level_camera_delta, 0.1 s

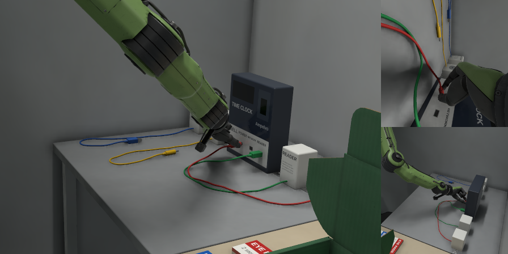R 131 432 1317, 70 58 41, -52 2 86, 4, tips 16 33 124, 17 61 126, 6 45 63, -10 43 56. Base. Camera 484, 1 29 96, 100 -4 0

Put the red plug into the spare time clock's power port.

R500500500500500500505t500497500i499504500m500498503r500498504 B500500500
